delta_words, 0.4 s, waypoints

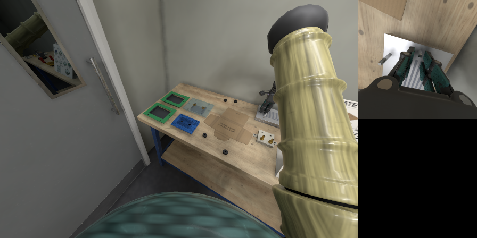R 608 545 655, 0 100 1, 54 -1 84, 24. Base. Camera 596, 0 70 72, 100 0 0

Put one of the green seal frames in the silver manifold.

R left 8 up 47 near 1 tipaway 0 open 24 B500500500
